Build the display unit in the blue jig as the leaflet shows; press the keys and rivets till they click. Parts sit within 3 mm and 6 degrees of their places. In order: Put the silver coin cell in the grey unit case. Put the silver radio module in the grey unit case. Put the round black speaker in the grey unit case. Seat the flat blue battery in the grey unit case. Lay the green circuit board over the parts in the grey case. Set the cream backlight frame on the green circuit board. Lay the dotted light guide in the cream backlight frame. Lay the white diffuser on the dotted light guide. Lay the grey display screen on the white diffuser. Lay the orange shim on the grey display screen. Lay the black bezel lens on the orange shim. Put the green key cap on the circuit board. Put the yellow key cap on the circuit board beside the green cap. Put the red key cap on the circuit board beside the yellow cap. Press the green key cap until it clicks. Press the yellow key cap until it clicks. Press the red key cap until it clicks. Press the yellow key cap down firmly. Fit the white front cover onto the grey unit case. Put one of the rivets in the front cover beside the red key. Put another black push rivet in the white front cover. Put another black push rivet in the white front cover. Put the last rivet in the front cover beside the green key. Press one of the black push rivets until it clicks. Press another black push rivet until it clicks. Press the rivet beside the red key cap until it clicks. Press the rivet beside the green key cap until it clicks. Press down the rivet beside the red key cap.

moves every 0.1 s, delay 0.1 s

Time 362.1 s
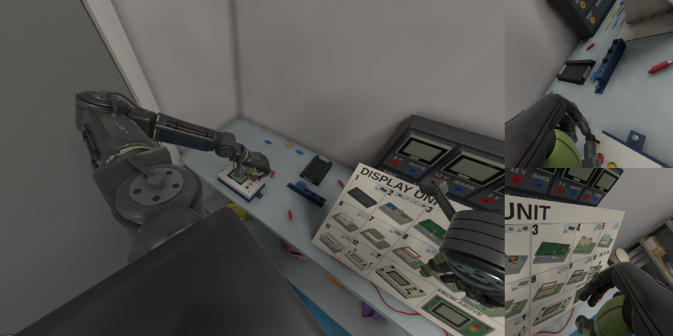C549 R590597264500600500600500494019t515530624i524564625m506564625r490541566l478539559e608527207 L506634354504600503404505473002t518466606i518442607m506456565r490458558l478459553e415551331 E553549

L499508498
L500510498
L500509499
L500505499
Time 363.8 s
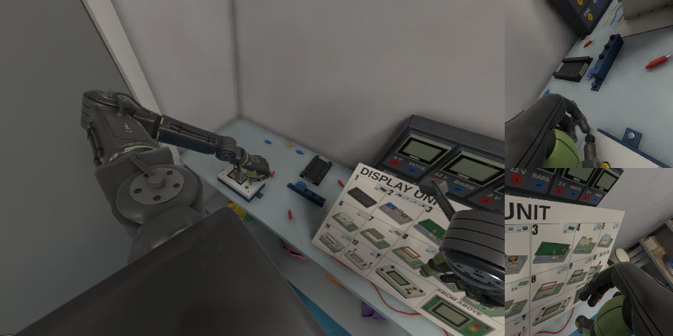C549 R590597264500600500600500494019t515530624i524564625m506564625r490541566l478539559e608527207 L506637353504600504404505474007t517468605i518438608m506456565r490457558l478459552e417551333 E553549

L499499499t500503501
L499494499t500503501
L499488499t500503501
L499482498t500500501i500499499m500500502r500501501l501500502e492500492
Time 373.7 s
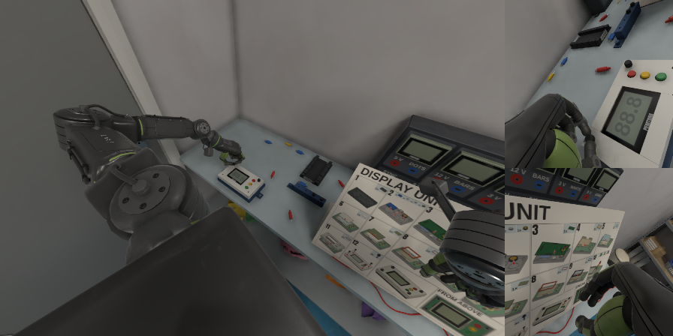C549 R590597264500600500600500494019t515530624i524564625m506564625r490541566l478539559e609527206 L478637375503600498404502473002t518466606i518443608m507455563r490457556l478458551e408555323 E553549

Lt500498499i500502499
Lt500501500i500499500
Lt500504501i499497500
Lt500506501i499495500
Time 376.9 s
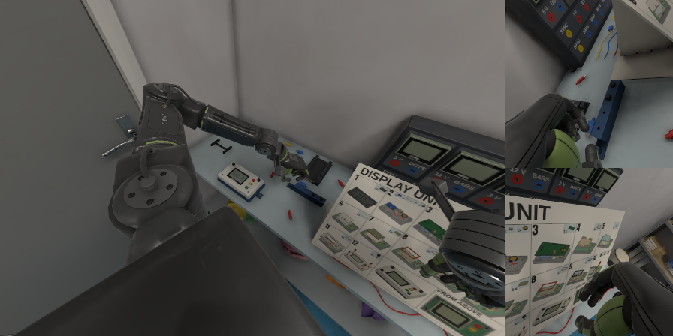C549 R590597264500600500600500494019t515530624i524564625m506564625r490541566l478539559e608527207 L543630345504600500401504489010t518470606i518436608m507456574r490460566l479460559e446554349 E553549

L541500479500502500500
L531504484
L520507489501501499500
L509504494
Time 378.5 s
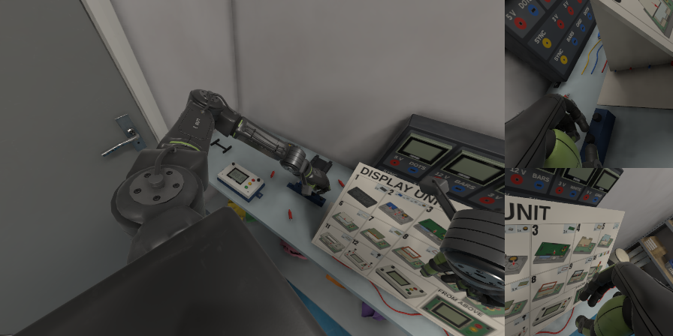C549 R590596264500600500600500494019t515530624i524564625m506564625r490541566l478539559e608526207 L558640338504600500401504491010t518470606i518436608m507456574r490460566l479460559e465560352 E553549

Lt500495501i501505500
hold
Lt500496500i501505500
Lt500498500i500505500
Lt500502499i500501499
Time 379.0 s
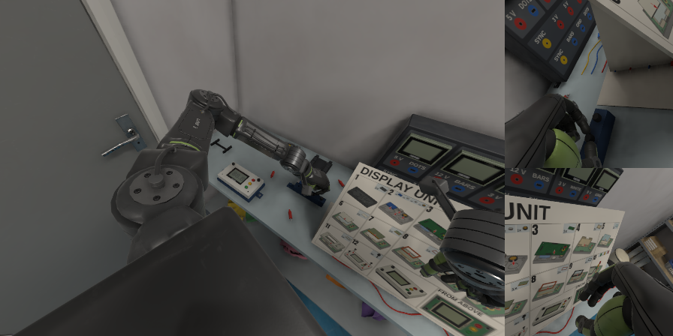C549 R590596264500600500600500494019t515530624i524564625m506564625r490541566l478539559e608527207 L558640338504600500401504491003t518466607i519441608m507456574r490460566l479460559e465559352 E553549

Lt500499498i500503498m500500499r500500498l500500499
Lt501496497i501505497m500500497r500500497l500500497
Lt501494497i501505497
L500499499t500494498i501506498m500500497r500500497
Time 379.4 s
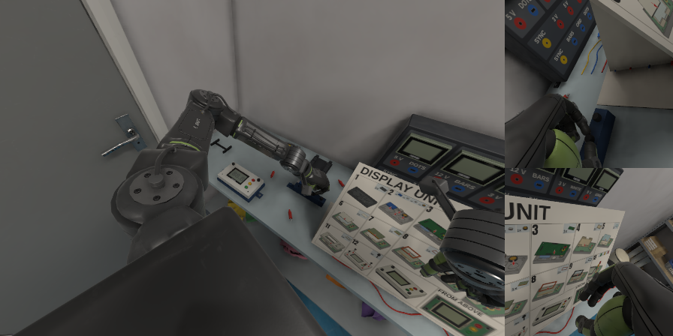C549 R590596264500600500600500494019t515530624i524564625m506564625r490541566l478539559e608527207 L558640338504600500401504491003t518467605i519442607m507456573r490460565l479460558e465560352 E553549

Lt500494498i501507497m500500497r500500497l501499498
Lm500500497l501499498
Lm500500497r500500497l501499498
L499498499m500500497l500500498
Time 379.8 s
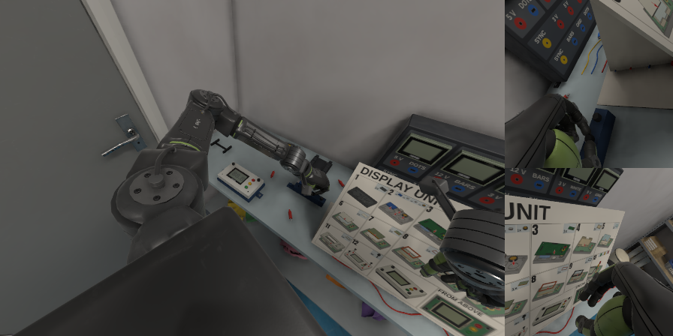C549 R590596264500600500600500494019t515530624i524564625m506564625r490541566l478539559e608527207 L558640338504600500401504491002t518466606i518443608m507456569r490460561l479460555e465560352 E553549

L499494499m500500497r500499497l500500498
L500489499
L500481499m500500497r500499498l500499498
L500476499
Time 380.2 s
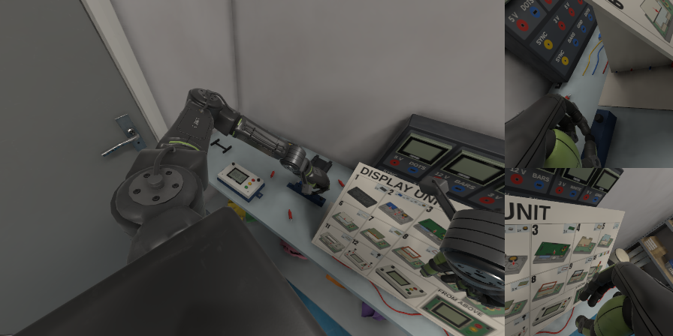C549 R590596264500600500600500494019t515530624i524564625m506564625r490541566l478539559e608526207 L558637338504600500401504491002t518466606i518443608m507456565r490459558l479459553e463557352 E553549

L500476499
L500479498m500499499r499499499
L500487498
hold
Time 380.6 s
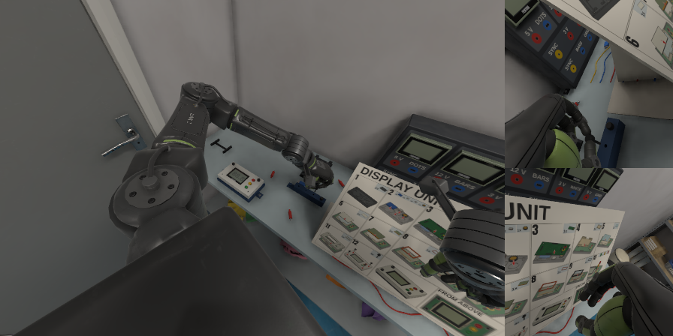C549 R590596264500600500600500494019t515530624i524564625m506564625r490541566l478539559e608527207 L558628338504600500401504491002t518466606i518443608m507456563r490459557l478458551e462554352 E553549

hold
L488500502500499501500
L475499506
L463499509500498500500
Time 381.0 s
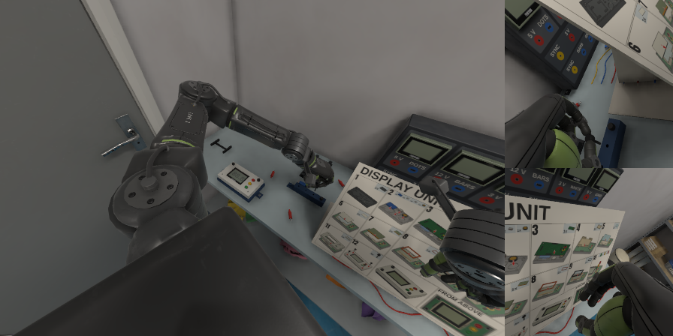C549 R590596264500600500600500494019t515530624i524564625m506564625r490541566l478539559e608527207 L554627339503600500401503490002t518466606i518443608m507455563r490458556l478458551e456554352 E553549

L454499510500497500500
L450499511500497500500
L449499512500497500500
L449500512499497501500
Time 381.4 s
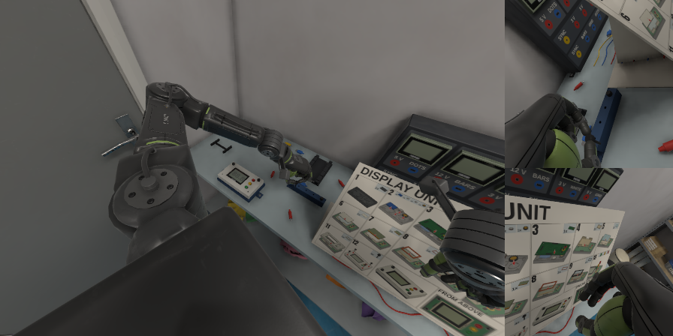C549 R590596264500600500600500494019t515530624i524564625m506564625r490541566l478539559e608527206 L537627344504600500401504486002t518466606i518443608m507455563r490458556l478458551e440553347 E553549

L448500512499497501500
L448499513
L449499512500498500500
L449499513500497501500e464497465
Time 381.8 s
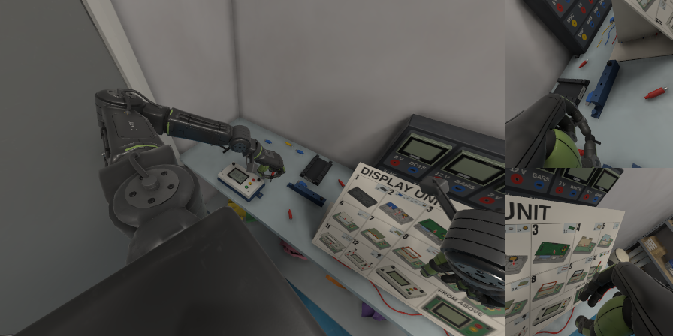C549 R590596264500600500600500494019t515530624i524564625m506564625r490541566l478539559e608527206 L511628350504600500402503482002t518466606i518443608m507455563r490458556l478458551e415551331 E553549

L448499513500497501500e468499465
L448499513500497501500e472500465
L448500512500497501500e476500466
L450500512500498500500e480503468
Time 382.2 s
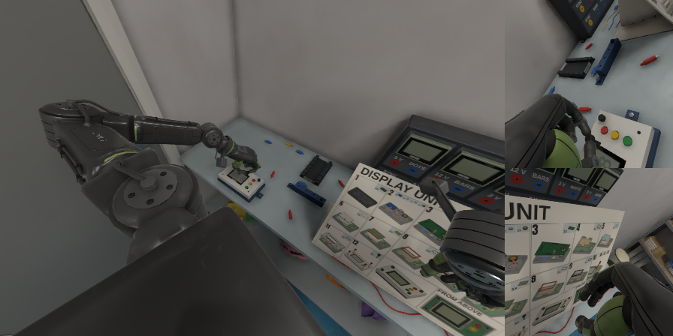C549 R590597264500600500600500494019t515530624i524564625m506564625r490541566l478539559e609527207 L488628356503600499403503477002t518466606i518443608m507455563r490458556l478458551e402551315 E553549

L453499512500498500500e484505471
L462499509500498501500e489506478
L474499506
L487499503
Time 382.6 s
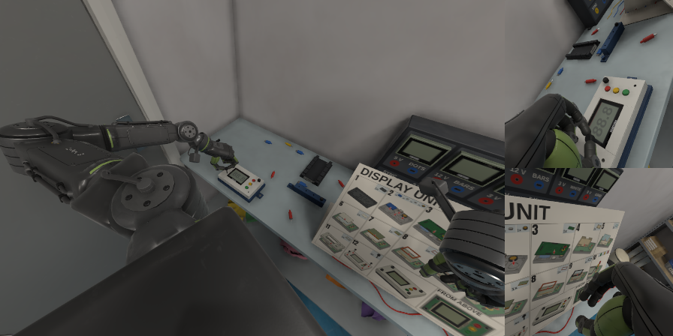C549 R590597264500600500600500494019t515530624i524564625m506564625r490541566l478539559e609527207 L471629361503600499404503474002t518466606i518443608m507455563r490458556l478458551e398553307 E553549

hold
hold
hold
L500499499
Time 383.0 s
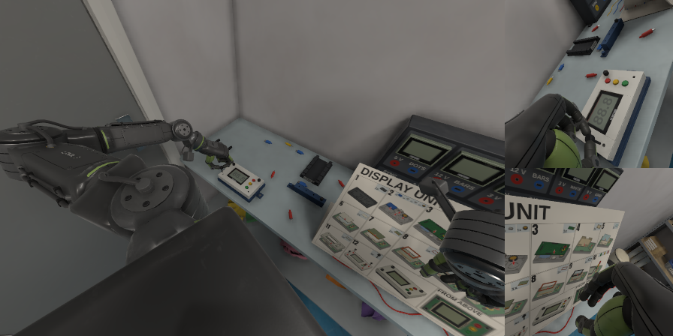C549 R590597264500600500600500494019t515530624i524564625m506564625r490541566l478539559e609527207 L468628362502600499404502474002t518466606i518443608m507455563r490458556l478458551e397554305 E553549

hold
L500501499
L500504499
L500505499501499500500
L500504499
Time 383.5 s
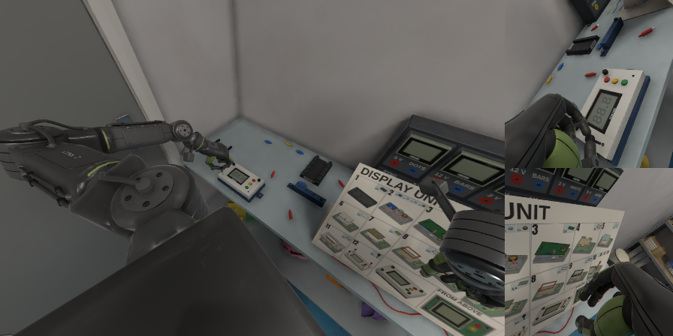C549 R590597264500600500600500494019t515530624i524564625m506564625r490541566l478539559e609527207 L467630362502600499404502474002t518466606i518443608m507455563r490458556l478458551e397554305 E553549

L500503499
L501501500
L501501500
L501501500
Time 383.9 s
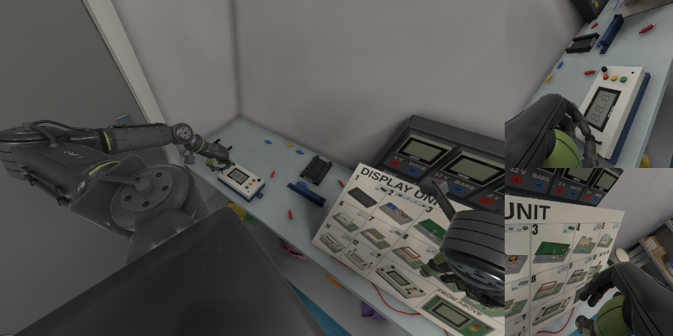C549 R590597264500600500600500494019t515530624i524564625m506564625r490541566l478539559e609527207 L467631362502600500404502473002t518466606i518443608m507455563r490458556l478458551e397554306 E553549

L501501499
L500501498
hold
L500499499
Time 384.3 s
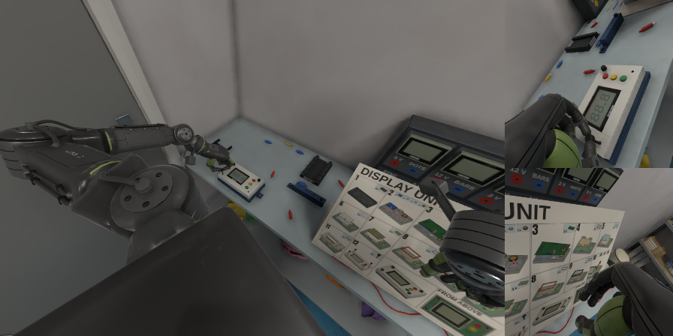C549 R590597264500600500600500494019t515530624i524564625m506564625r490541566l478539559e609527207 L467633362502600500404502473002t518466606i518443608m507455563r490458556l478458551e397554306 E553549

hold
hold
L501503499
L501508499
L500510499
